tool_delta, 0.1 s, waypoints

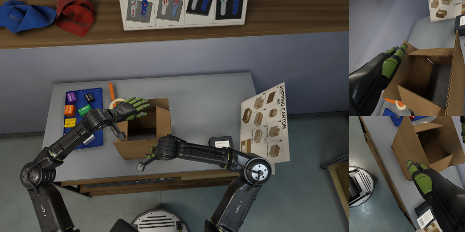R -30 918 226, 26 90 -36, -50 45 74, 30, tips 55 104 74, 27 144 97, 5 153 102, -18 145 97, -40 123 85. L -180 914 426, 3 100 9, -68 9 -73, 29, tips 56 -104 74, 26 -143 97, 5 -153 102, -17 -145 97, -40 -123 85. Base. Camera 1237, 1 90 44, 100 -1 0

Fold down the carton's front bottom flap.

R528520513493503505499t500500500i499500500m499499501r500500500l500500500 L505480510497505547499t500501500i500500500m500501500r500500499l499500500 B499500500
